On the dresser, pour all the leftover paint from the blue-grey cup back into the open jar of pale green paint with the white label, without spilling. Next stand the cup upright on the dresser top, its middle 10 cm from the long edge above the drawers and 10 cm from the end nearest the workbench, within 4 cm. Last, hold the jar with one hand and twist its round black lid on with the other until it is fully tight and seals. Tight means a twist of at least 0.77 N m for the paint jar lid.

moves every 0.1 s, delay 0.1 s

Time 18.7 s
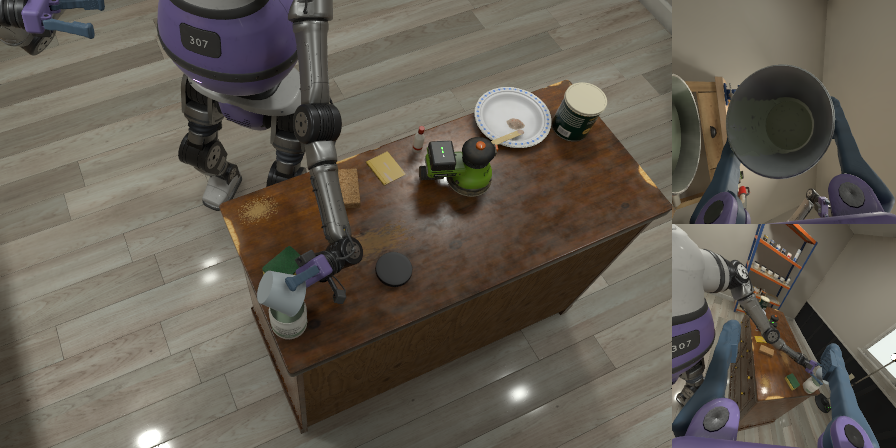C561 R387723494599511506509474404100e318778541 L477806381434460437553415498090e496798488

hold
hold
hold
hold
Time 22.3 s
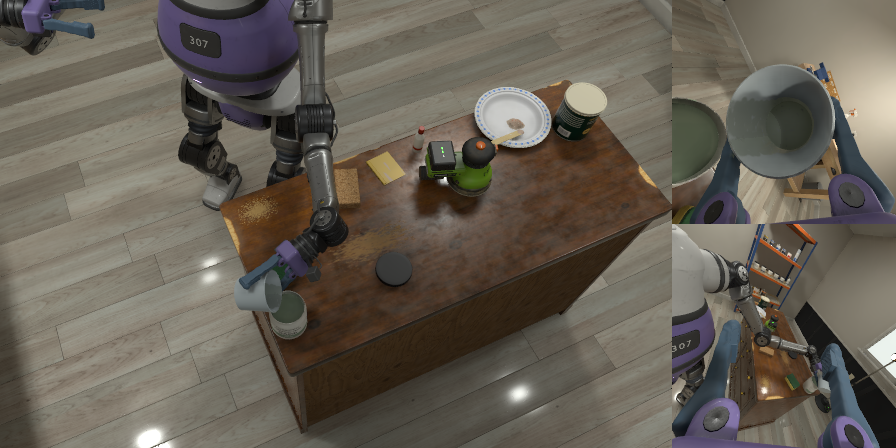C561 R387723494599511506509474404100e318778541 L463811382429531437458409502090e494806495

L493502500499500482500
L493502501499500482500
L492502503499501482500
L493500506498502482500
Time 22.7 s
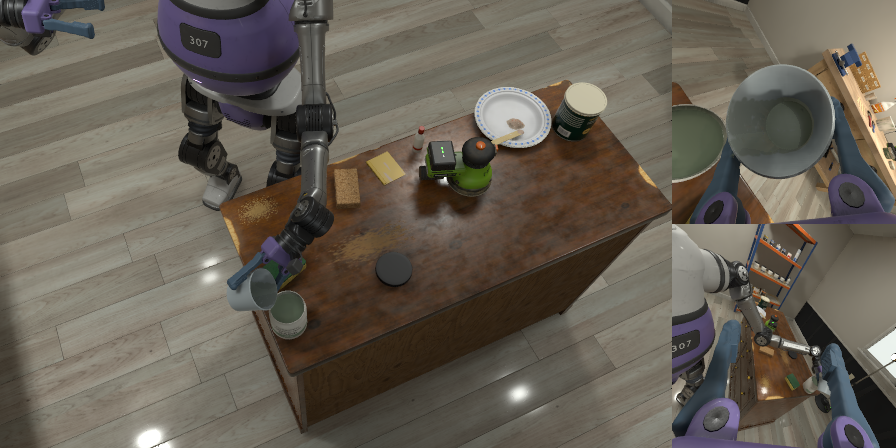C561 R387723494599511506509474404100e318778541 L460812382439547436437422503090e494806495

L496498514497504483500
L498498524496507485500e507510510
L500496533495510486500
L501495539495512487500
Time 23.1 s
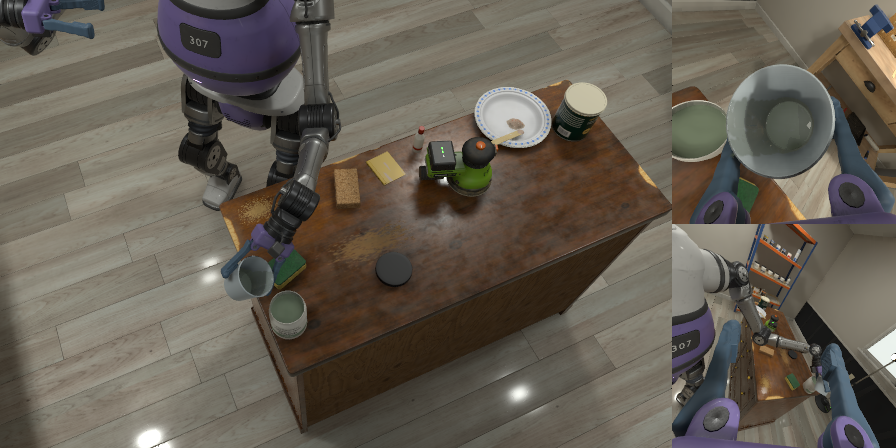C561 R387723494599511506509474404100e318778541 L458811390447558438420441513090e497808497

L502498543495513488500
L503503544496513489500
L503508544496513489500e521513525
L503511544495514489500e521512527
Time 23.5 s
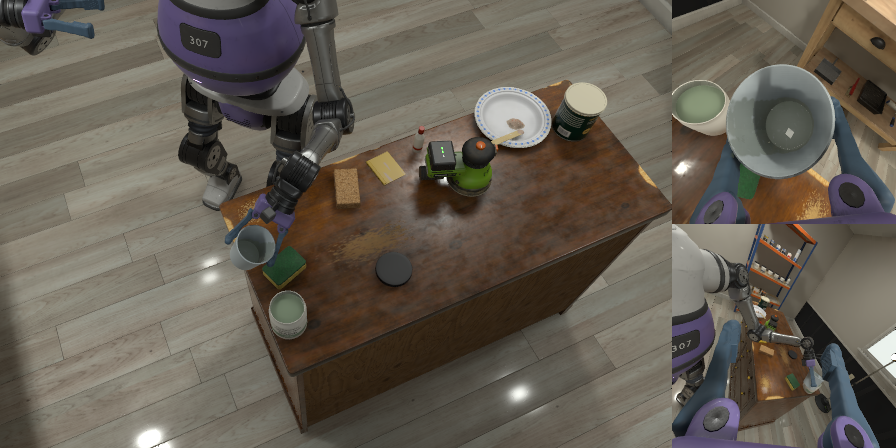C561 R387723494599511506509474404100e318778541 L459811409448563443415458532090e506814506

L503514545495514488500e523511528
L503517544495513488500
L504521544495513489500
L504525544495514489500
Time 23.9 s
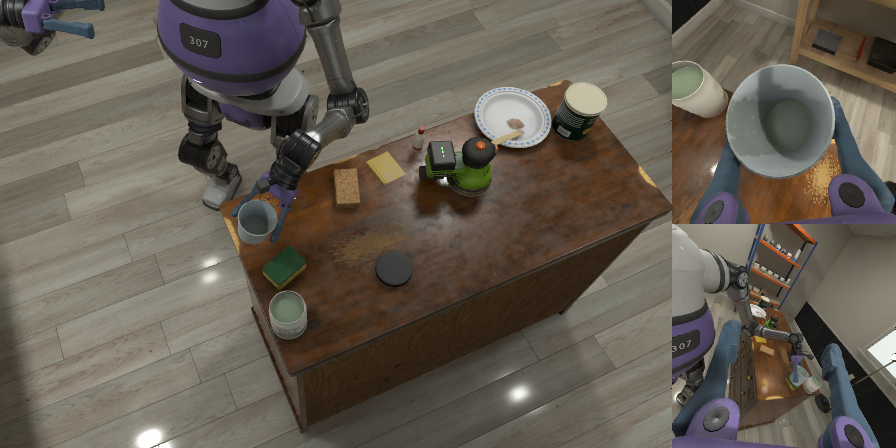C561 R387723494599511506509474404100e318778541 L461819431449569448418480553090e519820523

L504529543495513489500
L503532541496512489500
L502536534497510491500e514502534
L502539525497507493500
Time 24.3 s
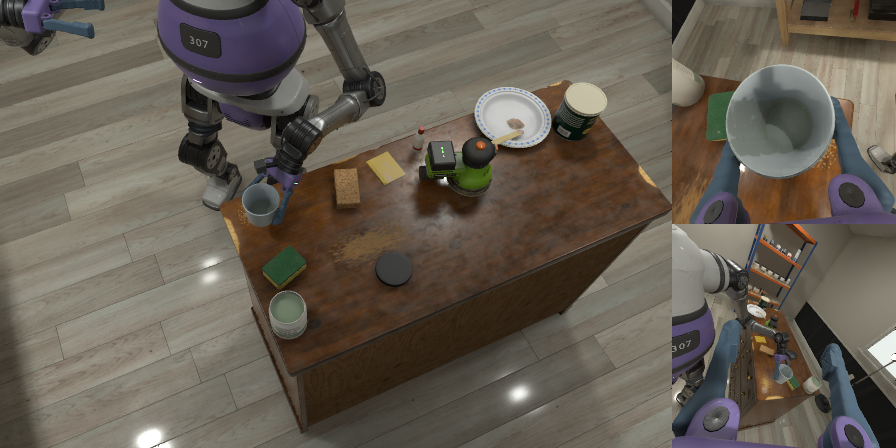C561 R387723494599511506509474404100e318778541 L462833448452573452427497568090e528821539

L501533513499504496500
L500524504
L500517500500500500500
L500512500
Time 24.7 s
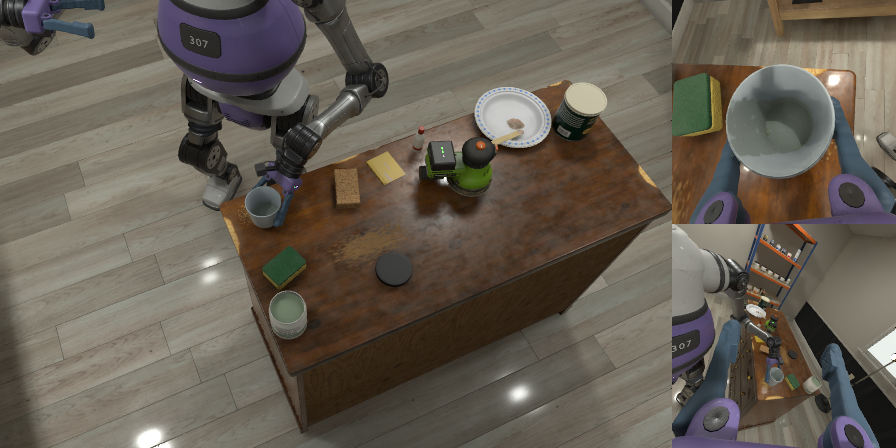C561 R387723494599511506509474404100e318778541 L462845452453574453429500571090e529821545

L500506500
L500502500
hold
hold
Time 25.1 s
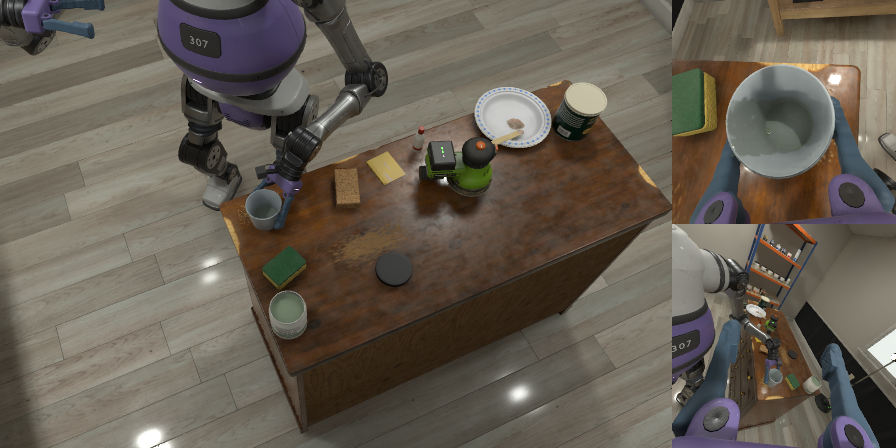C561 R387723494599511506509474404100e318778541 L462846452453574453429500571090e528821546

hold
hold
L499500499
hold
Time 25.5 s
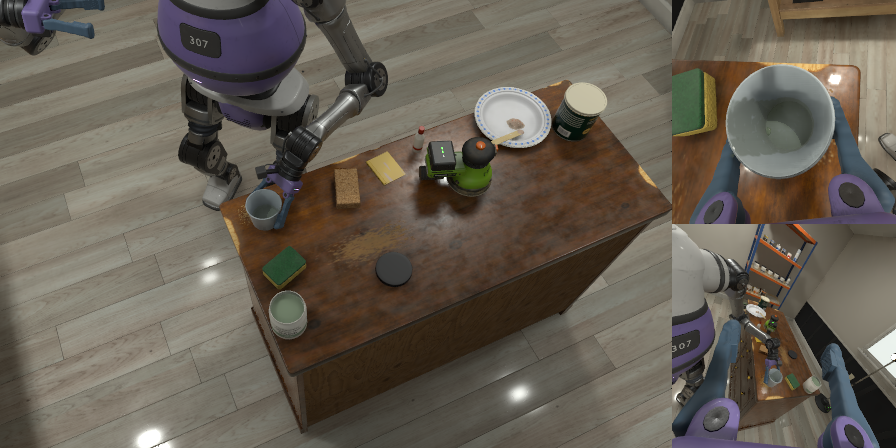C561 R387723494599511506509474404100e318778541 L462846452453574453429500571090e528821546

hold
hold
L500500500500500500510
hold
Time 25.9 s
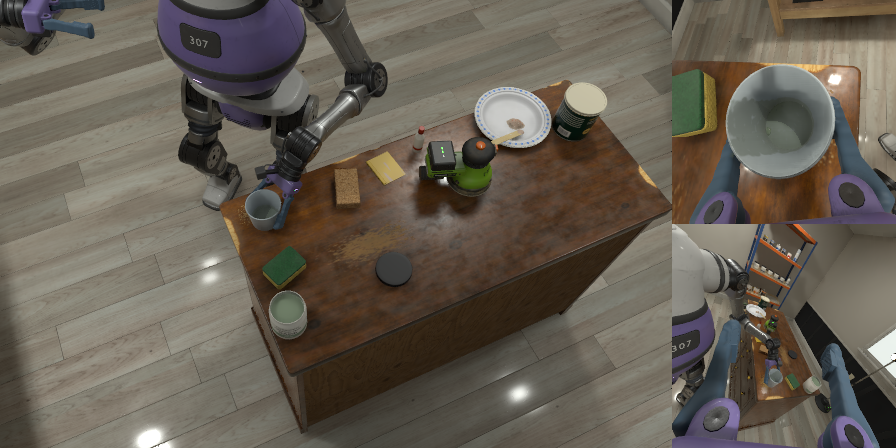C561 R387723494599511506509474404100e318778541 L462846452453574453429500571090e528821545

hold
hold
hold
hold
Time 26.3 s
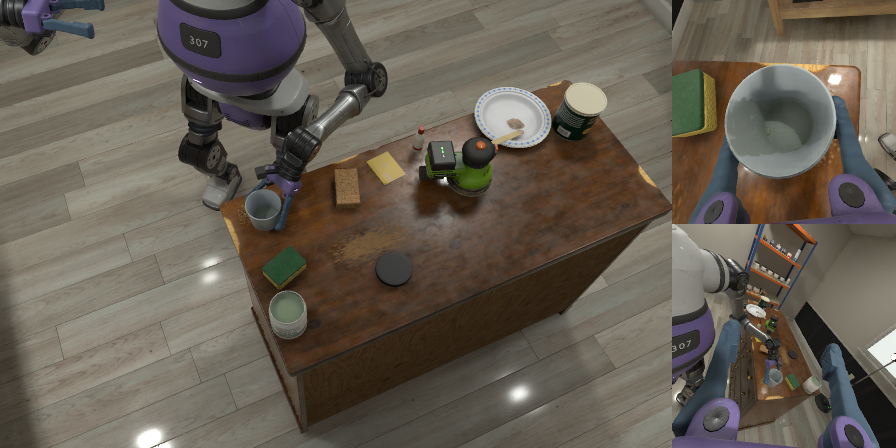C561 R387723494599511506509474404100e318778541 L462846452453574453429500571100e528821545

L503495503
L509487509
L515476514
L518464518
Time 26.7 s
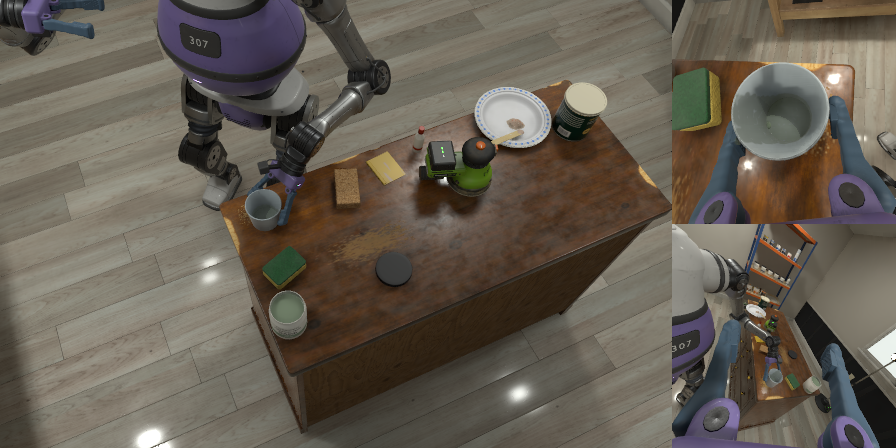C561 R387723494599511506509474404100e318778541 L465842454453574453429500571100e530820547

L522458514501499500500e518489504
L527460506501497500500
L534470493502494499500
L541486480503491498500
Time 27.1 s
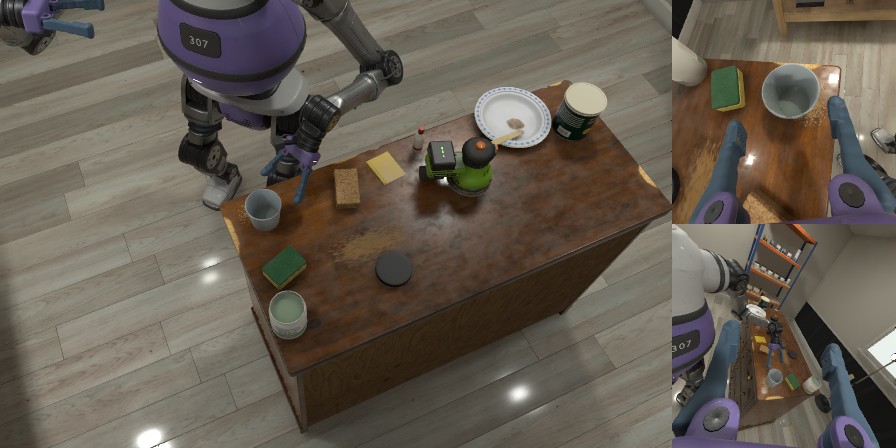C561 R387723494599511506509474404100e318778541 L475825459454575452427500568100e538816549

L545497472504489498500
L548501471504488498500
L549502474503488498500e505494492
L550504477503487498500e504495494
